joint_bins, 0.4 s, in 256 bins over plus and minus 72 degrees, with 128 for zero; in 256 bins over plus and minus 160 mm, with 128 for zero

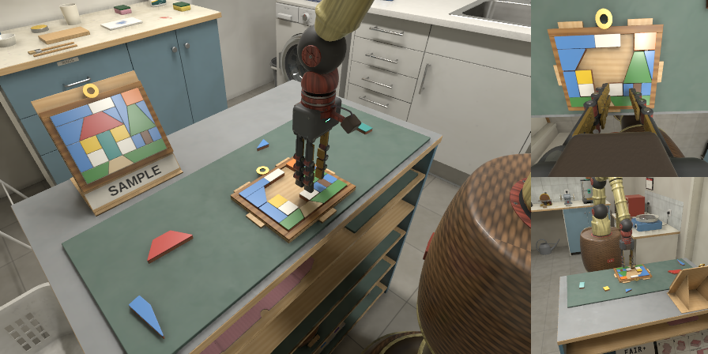R joints -2 5 43 106 0 25 13, 466 18 72, 1 0 -100, -20 -98 0, 40. Torso joints 254. Camera 205 543 545, 46 -62 -63, -82 -57 -4

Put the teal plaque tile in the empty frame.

150 131 127 124 128 130 110 76 128
